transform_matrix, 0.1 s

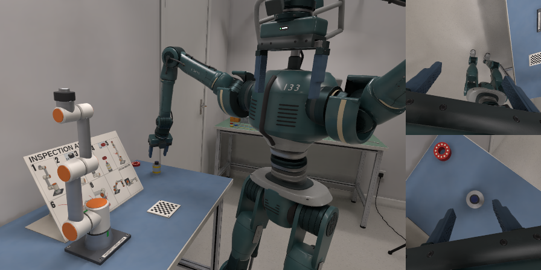R 179 -632 920, -7 -42 -90, -99 17 -1, 67. L 351 193 1322, 0 0 -100, 0 -100 0, 110. Base. Camera 778 482 1348, -61 -76 -25, -79 62 4
right matrix: -0.157 -0.985 -0.066 0.179 -0.891 0.171 -0.420 -0.632 0.426 -0.007 -0.905 0.920; gripper: 0.067
left matrix: 1.000 0.000 0.001 0.351 0.000 -1.000 0.000 0.193 0.001 0.000 -1.000 1.322; gripper: 0.110
base: 0.000 0.000 0.000

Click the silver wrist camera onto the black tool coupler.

right matrix: -0.158 -0.985 -0.066 0.179 -0.891 0.171 -0.420 -0.635 0.425 -0.007 -0.905 0.914
left matrix: 1.000 0.000 0.002 0.350 0.000 -1.000 0.000 0.193 0.002 0.000 -1.000 1.322
